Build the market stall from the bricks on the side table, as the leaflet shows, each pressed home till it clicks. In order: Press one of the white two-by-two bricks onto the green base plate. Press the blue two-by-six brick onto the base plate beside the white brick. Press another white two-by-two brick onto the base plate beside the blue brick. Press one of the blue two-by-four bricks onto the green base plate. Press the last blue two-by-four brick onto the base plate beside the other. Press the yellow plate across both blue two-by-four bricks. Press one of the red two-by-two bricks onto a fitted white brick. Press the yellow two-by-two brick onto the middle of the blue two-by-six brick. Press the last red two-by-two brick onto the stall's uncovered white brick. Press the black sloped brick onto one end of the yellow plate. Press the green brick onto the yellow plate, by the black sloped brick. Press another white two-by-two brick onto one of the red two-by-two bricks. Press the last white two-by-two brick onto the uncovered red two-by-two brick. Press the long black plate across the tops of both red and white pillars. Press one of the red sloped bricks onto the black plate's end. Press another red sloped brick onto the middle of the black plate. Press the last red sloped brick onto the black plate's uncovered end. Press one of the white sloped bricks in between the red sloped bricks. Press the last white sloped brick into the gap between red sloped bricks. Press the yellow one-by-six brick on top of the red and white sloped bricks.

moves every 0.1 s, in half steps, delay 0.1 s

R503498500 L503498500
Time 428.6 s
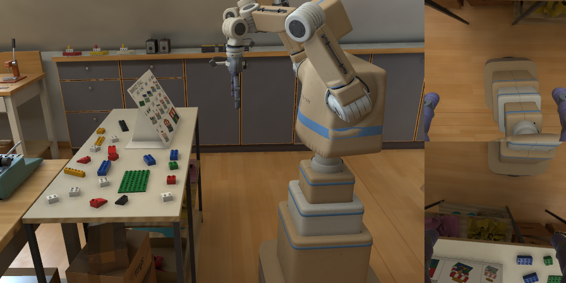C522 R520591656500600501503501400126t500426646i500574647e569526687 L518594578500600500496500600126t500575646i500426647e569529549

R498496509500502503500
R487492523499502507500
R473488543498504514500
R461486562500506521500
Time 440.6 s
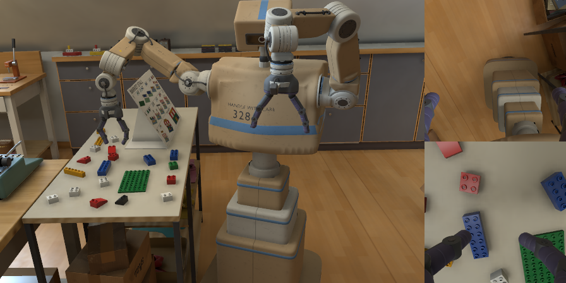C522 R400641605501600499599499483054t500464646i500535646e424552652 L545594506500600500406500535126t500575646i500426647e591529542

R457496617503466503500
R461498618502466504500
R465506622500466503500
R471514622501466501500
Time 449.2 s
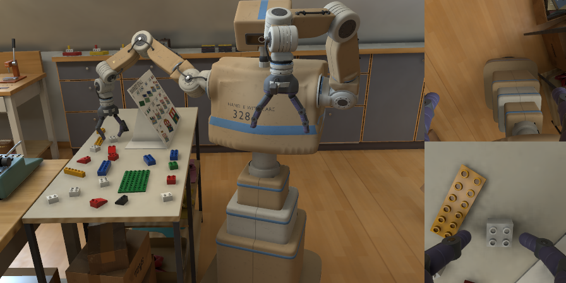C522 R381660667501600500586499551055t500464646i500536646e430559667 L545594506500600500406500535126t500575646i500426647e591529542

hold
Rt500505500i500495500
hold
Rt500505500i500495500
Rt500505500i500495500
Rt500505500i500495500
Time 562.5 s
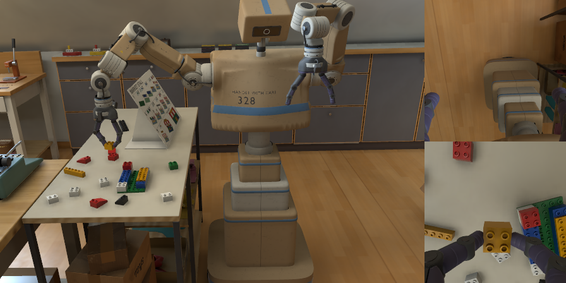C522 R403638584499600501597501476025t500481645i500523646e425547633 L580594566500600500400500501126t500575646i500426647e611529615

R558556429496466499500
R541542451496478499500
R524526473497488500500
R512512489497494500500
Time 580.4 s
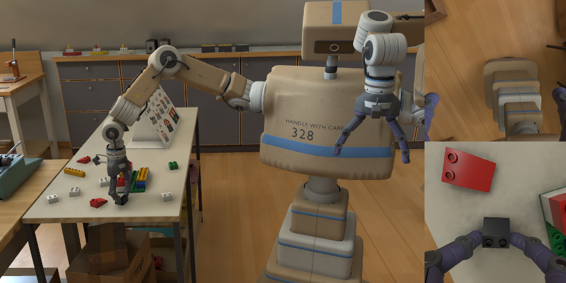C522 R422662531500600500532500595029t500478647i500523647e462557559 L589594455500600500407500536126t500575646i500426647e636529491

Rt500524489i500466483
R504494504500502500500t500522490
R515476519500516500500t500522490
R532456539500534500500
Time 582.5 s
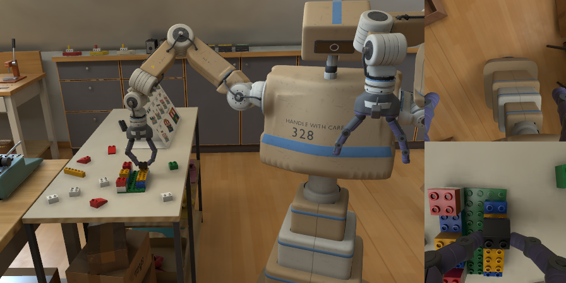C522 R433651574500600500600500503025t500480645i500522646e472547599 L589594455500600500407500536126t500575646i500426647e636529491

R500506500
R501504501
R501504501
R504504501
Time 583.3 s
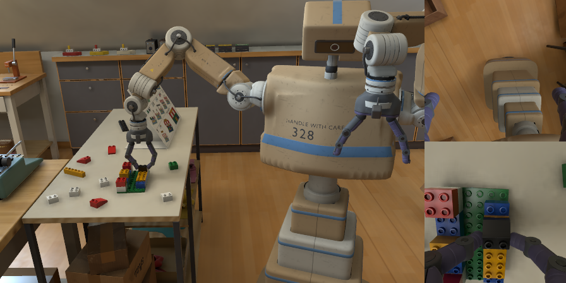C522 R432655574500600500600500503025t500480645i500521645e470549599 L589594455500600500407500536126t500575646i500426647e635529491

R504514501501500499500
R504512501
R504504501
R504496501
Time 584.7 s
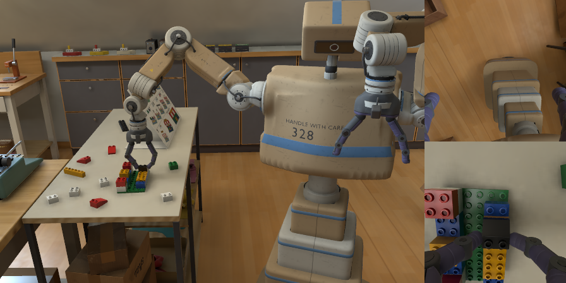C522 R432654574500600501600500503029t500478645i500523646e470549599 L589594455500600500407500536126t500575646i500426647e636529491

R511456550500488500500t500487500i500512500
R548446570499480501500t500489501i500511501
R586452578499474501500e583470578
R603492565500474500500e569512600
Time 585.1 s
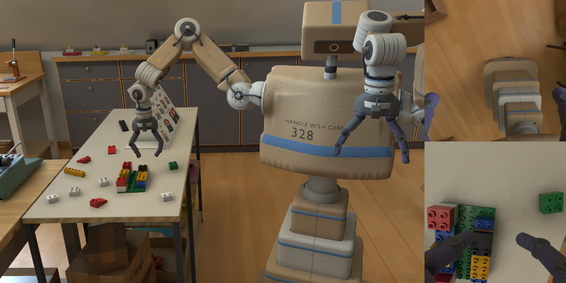C522 R439645585499600500599501514051t500466646i500533646e479542604 L589594455500600500407500536126t500575646i500426647e636529491

R597538544500476497500t500499500e540536581
R571554523500484497500
R543546512501490499500
R523526504
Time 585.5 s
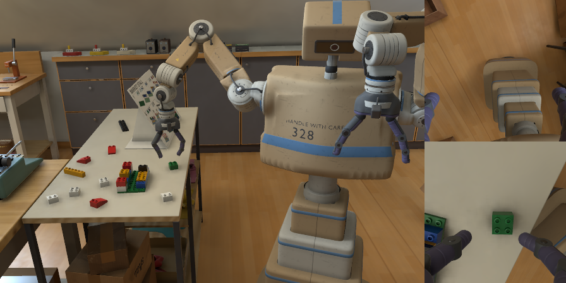C522 R456653593500600499596500529054t500464646i500535647e490546621 L589594456500600500407500536126t500575646i500426647e635530491

hold
hold
hold
hold
hold
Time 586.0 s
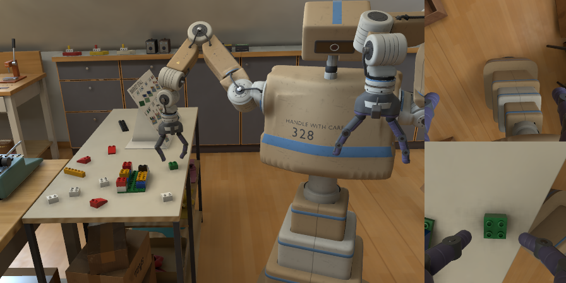C522 R458655594500600500595500530054t500464646i500535647e489547622 L589594456500600500407500536126t500575646i500426647e635529491

R503514503t500505500i500495500
R503530503
R501530501t500505500i500495500
R501522501t500505500i500495500
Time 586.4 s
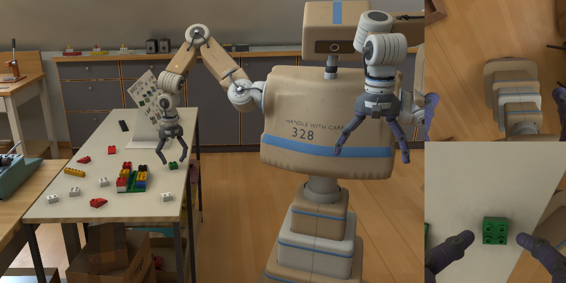C522 R458659594500600500595500530046t500468646i500531647e487550622 L589594456500600500407500536126t500575646i500426647e635529491

R501510501t500505500i500495500
Rt500505500i500495500
R501498501t500505500i500495500
Rt500505500i500495500
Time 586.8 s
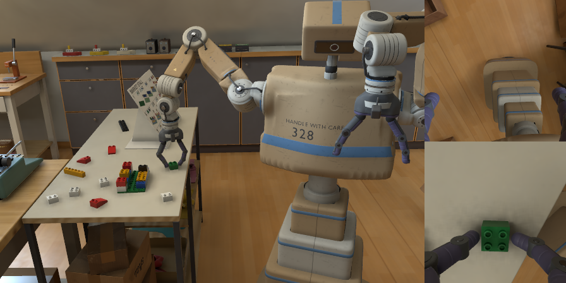C522 R458662594500600500595500530035t500474646i500526647e485552622 L589594456500600500407500536126t500575646i500426647e635529491

Rt500505500i500495500
Rt500505500i500495500
Rt500508497i500487496
Rt500516493i500475489
Rt500523489i500465482
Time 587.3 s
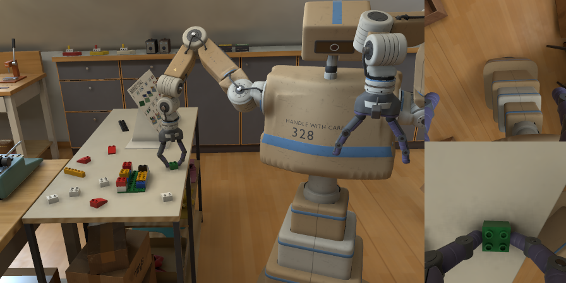C522 R458662594500600500595500530028t500479646i500523647e485552622 L589594455500600500407500536126t500575646i500426647e635529491

Ri500466483
R503494497t500523490
R500476479500504500500
R493456456500508500500
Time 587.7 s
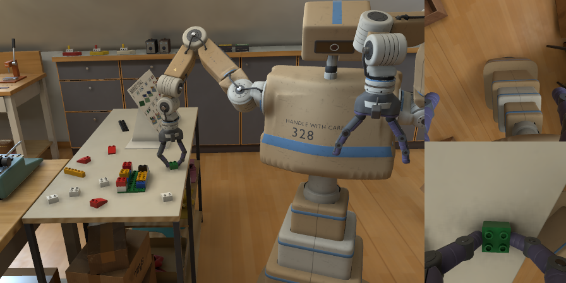C522 R458662593500600500595500530025t500480645i500521646e485552622 L589594456500600500407500536126t500575646i500426647e635529491

R476436430500512500500
R457424407500518500500
R440438406500520500500
R429462412499520499500
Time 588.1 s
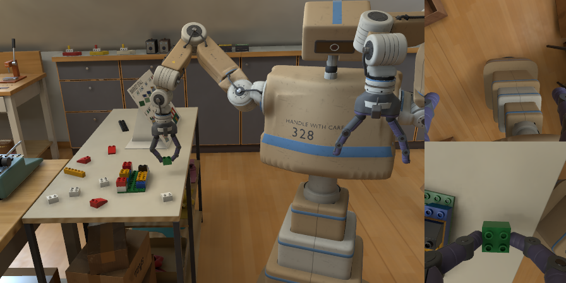C522 R452649579500600500598500521025t500480645i500521646e482547614 L589594455500600500407500536126t500575646i500426647e635529491

R429494426499520499500
R437518441499516501500
R457528461499510501500
R475526480499506501500
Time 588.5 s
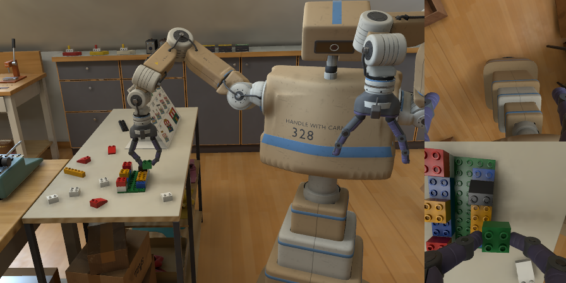C522 R437647562501600500600499507025t500480645i500521646e469551600 L589594455500600500407500536126t500575646i500426647e635529491

R488516492
hold
hold
hold
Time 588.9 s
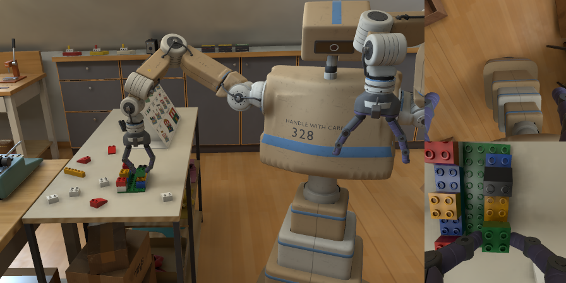C522 R433651559500600500600500504025t500480645i500521646e466555597 L589594456500600500407500536126t500575646i500426647e636529491

hold
R501504501499502501500
R501510499
R501508499 L503498503
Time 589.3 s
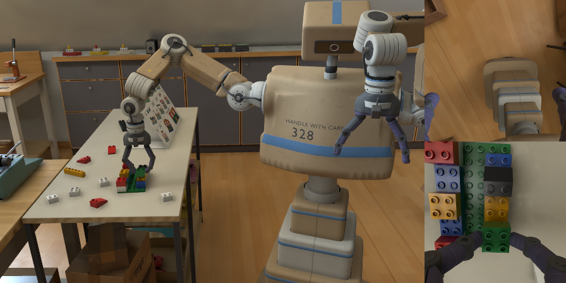C522 R433652559500600500600500504025t500480645i500521646e465555597 L589594455500600500407500536126t500575646i500426647e636529491

R501506501
R503508503
R504512504
R504516504
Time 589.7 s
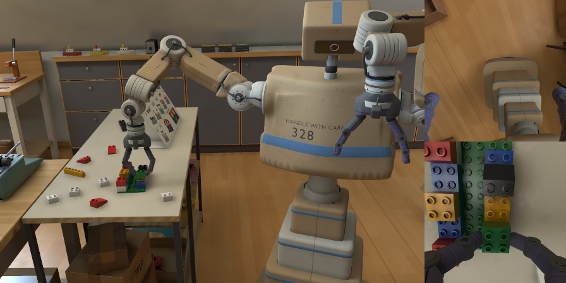C522 R433654559499600499600501504025t500480645i500521646e465556597 L589594456500600500407500536126t500575646i500426647e636529491

R506518503
R506518503
R504516504
R504510504
R503504503
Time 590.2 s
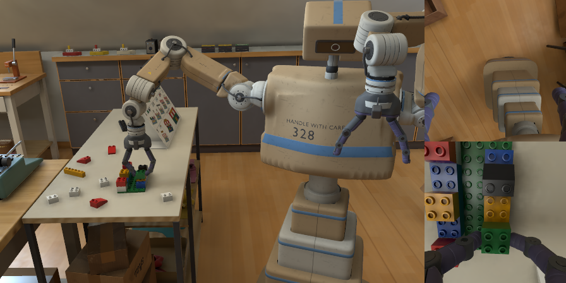C522 R433654559499600499600501504025t500480645i500521645e464557597 L589594456500600500407500536126t500575646i500426647e635529491

R503502503
hold
hold
R503498503
R503492500
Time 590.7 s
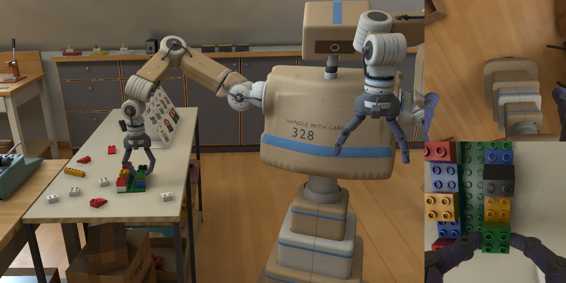C522 R433654559499600499600501504025t500480645i500521645e465557597 L589594456500600500407500536126t500575646i500426647e635529491

R503490500
R503488500
hold
R503494503
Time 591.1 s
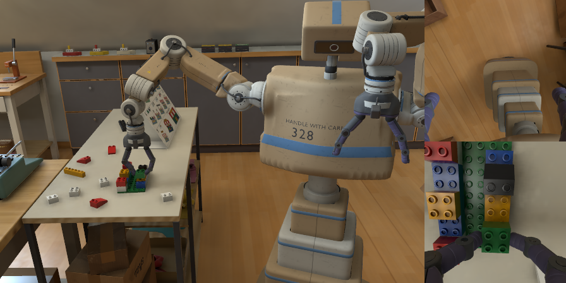C522 R433653559500600499600500504025t500480645i500521645e465556597 L589594456500600500407500536126t500575646i500426647e635529491

hold
R501496501
hold
R503500503500500503500
R504504504
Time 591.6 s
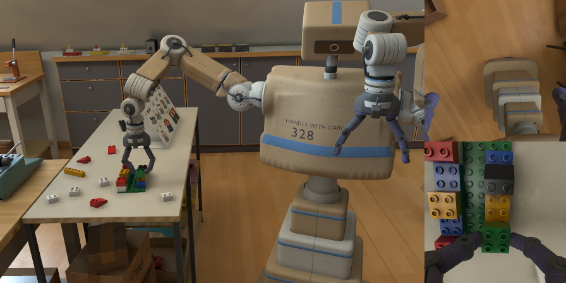C522 R433652559500600499600500504025t500480645i500521645e465556597 L589594456500600500407500536126t500575646i500426647e636529491

R506506503499500501500
R503506503
R503508503
R504510501
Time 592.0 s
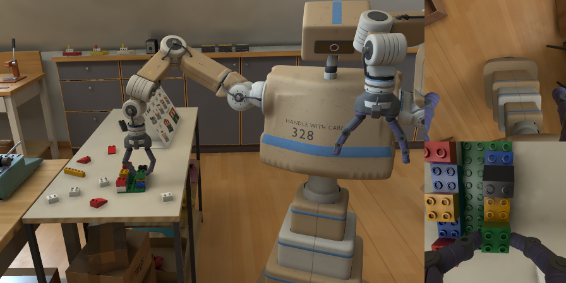C522 R433654559498600499600502504025t500480645i500521645e465556598 L589594456500600500407500536126t500575646i500426647e636529491

R504514501
R504516504
R504512504500500500500
hold
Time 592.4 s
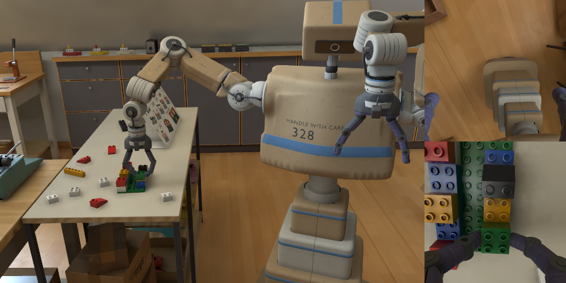C522 R433655559498600499600502504025t500480645i500521645e465557598 L589594456500600500407500536126t500575646i500426647e635529491

R503504503
R503498503
R503498503
hold
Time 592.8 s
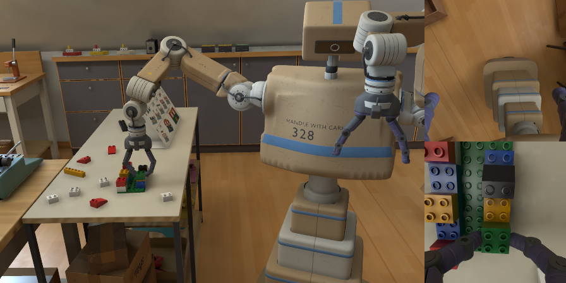C522 R433655559498600499600502504025t500480645i500521645e465557598 L589594456500600500407500536126t500575646i500426647e635530491

hold
R503496503t500512496i500482494
Rt500501500i500499500
R501496501t500498500i500502500
R503490500t500496500i500504500
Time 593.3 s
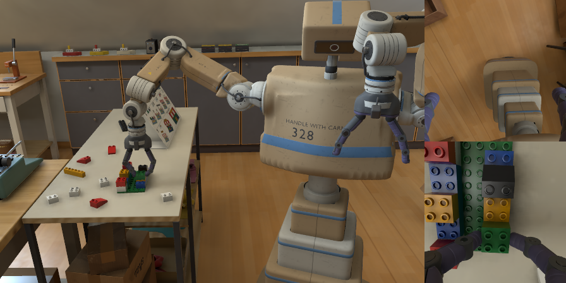C522 R433655559498600499600502504027t500479646i500522646e465557598 L589594456500600500407500536126t500575646i500426647e635529491

R503472500501500499500t500489500i500510500
R503452500501500496500t500487500i500513500
R503444503i500509501
R503446503t500496500
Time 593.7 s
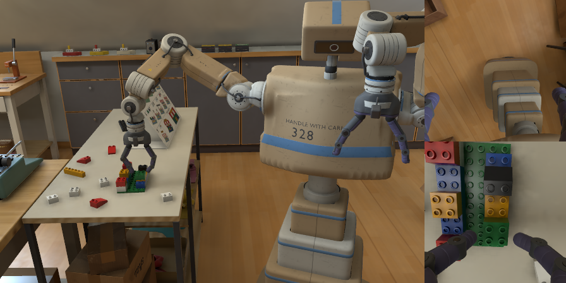C522 R433649559500600500600500504046t500468646i500531646e466554597 L589594456500600500407500536126t500575646i500426647e636529491

R503466500
hold
hold
R503498503
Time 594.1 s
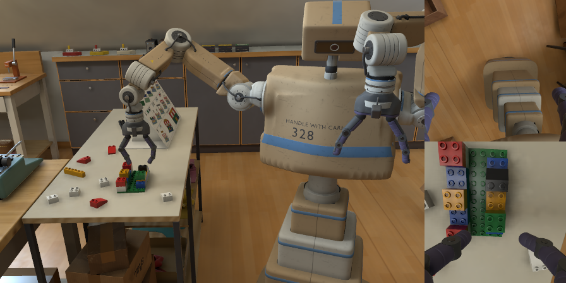C522 R433642559500600500600500504055t500464646i500535647e469550597 L589594456500600500407500536126t500575646i500426647e635529491

B501499500
B505493500
B513481500
B521468500
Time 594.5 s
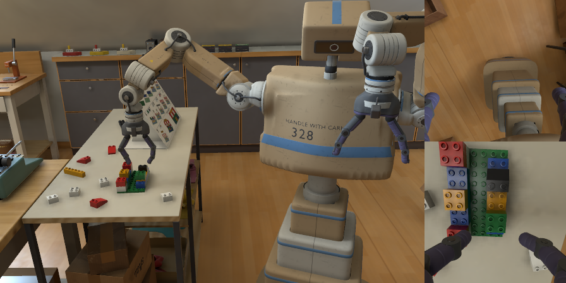C522 R432642559500600500600500504055t500464646i500535647e467550597 L588594455500600500407500536126t500575646i500426647e634529490

B527460500
B529457500
B527459500
B522467500
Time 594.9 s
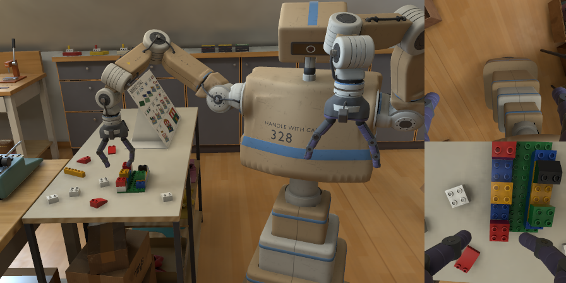C522 R412643554500600500600500504055t500464646i500535647e448550592 L568594451500600500407500536126t500575646i500426647e615530486

B514479500
hold
hold
hold
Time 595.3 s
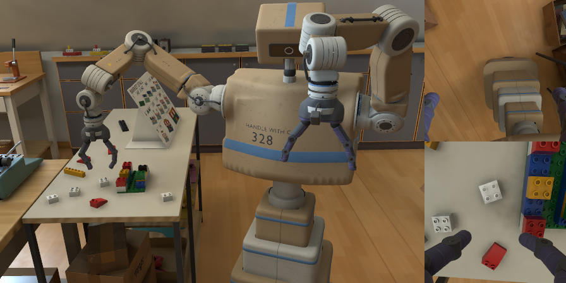C522 R401643552500600500600500504055t500464646i500535647e438550590 L557594448500600500407500536126t500575646i500426647e605529483

hold
hold
hold
hold
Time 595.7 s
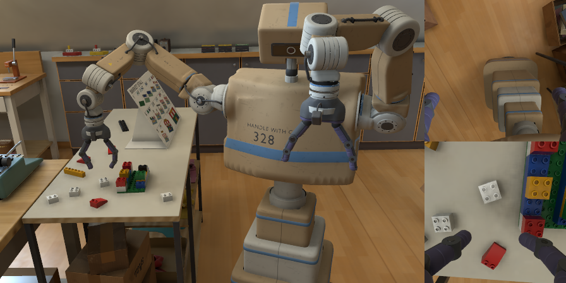C522 R401642552500600500600500503055t500464646i500535647e437550590 L557594448500600500407500536126t500575646i500426647e604529484

R480496495500498500500
R450498490500494500500
R420500482500490500500
R404504478500488503500
